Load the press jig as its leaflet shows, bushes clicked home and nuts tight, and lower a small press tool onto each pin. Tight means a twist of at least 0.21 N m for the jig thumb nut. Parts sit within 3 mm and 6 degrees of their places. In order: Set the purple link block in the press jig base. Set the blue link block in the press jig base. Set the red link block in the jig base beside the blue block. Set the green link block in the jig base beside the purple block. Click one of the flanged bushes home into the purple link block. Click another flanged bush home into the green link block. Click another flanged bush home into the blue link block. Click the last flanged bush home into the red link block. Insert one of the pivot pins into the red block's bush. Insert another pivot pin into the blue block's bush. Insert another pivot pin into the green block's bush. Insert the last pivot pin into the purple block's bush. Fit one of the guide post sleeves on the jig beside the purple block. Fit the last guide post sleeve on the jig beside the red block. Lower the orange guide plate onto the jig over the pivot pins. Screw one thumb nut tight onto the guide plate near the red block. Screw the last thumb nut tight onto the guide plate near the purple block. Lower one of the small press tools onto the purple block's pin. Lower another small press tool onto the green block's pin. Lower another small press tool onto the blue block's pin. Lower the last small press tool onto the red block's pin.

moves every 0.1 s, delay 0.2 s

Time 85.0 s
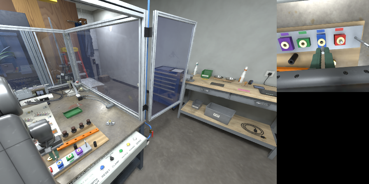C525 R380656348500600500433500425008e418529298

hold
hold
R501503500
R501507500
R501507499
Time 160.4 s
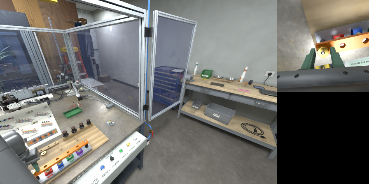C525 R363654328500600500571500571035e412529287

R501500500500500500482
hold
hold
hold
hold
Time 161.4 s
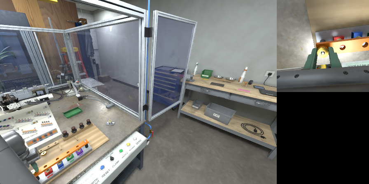C525 R363654328500600500574500568027e413529287

R501499499500555501500
R501499499500555501500
R501499499500555501500
R501499500500556501500
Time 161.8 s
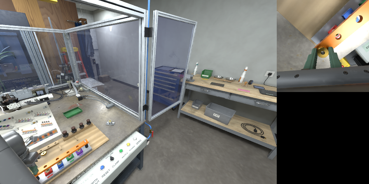C525 R363654328500600500600500497027e413529287

R501499500500556501500
R500499500500555501500
R500499500500555501500
R500499500500556501500
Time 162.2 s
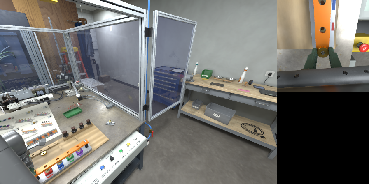C525 R363654328500600500566500425027e413529287

R500499500500556501500
R500499500500555501500
R500499500500555501500
R500499500500556500500
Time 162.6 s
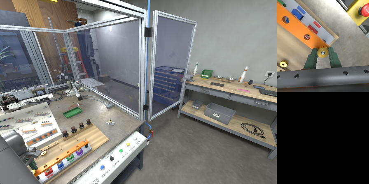C525 R363654328500600500490500401027e412529287

R501499500500556500500
R501499500500555501500
R501499500501555501500
R501499500500556500500
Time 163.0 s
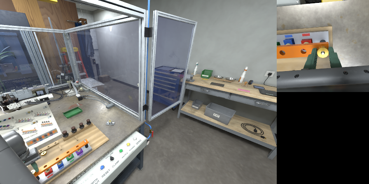C525 R363654328500600500420500440027e413529287

R501499500500556500500
R501499500500555500500
R501499500500555500500
R501499500500556500500
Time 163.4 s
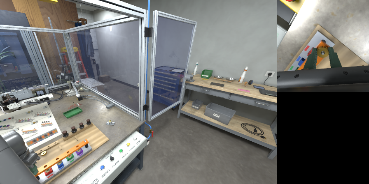C525 R363654328500600500402500517027e412529287

R501499500500552500500
R501499499501534500500
hold
R500499500500503501500
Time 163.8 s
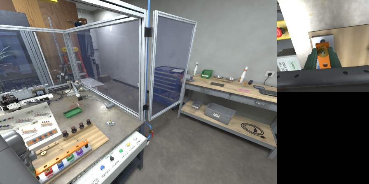C525 R363654328501600500440500580028e412529287

hold
hold
R501499500500501500514
R501499500500501500510
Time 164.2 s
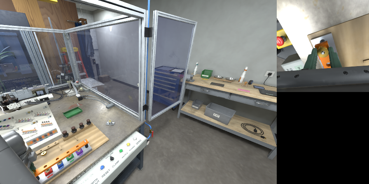C525 R363654328500600500444500583027e412529287

hold
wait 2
R501499499500500500500
hold
R501494499
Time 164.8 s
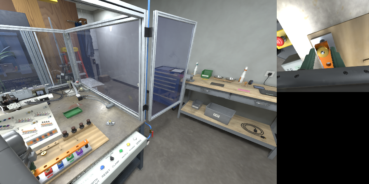C525 R363654328500600500444500583037e412529287

R500487501500498500500
R495483509500489500500
R490484518500478500500
R485489524500471500500
R483494527500467500507
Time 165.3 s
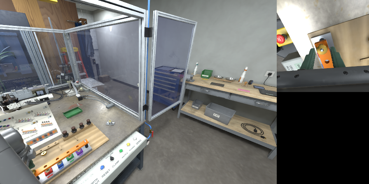C525 R361649331500600500435500576037e414528288

R483498528500466500500
R483500528500466500500
R483503528500466500500
R483505528500465501500
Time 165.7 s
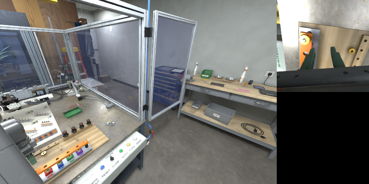C525 R354647342500600500407500538044e408533294

R483508528500465501500
R484511528501466500500
R483516528501466500500
R483520527500466500500
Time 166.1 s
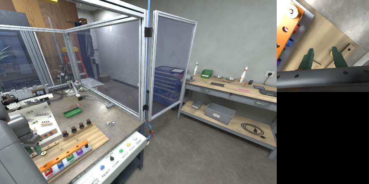C525 R346650354500600500401500487044e401541302

R486527523500471500500
R490531517500477500500
R494526510500487501500
R498517504501495501500
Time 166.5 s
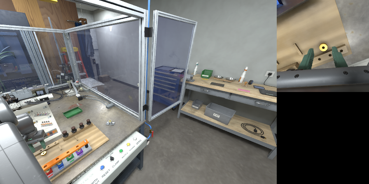C525 R340660365500600500417500445044e393552310

R500508501
hold
hold
R501499499
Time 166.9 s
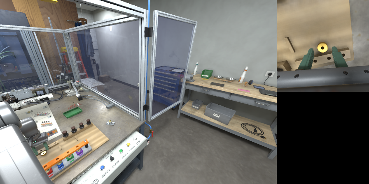C525 R338667367500600500422500438044e391555312

R501500499
R501505499
R502510499
R501513499
R501512500
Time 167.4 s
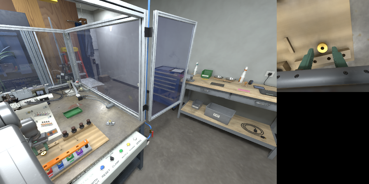C525 R339669367500600501421500438044e390555312

R501507500
hold
hold
R500499500500500500473
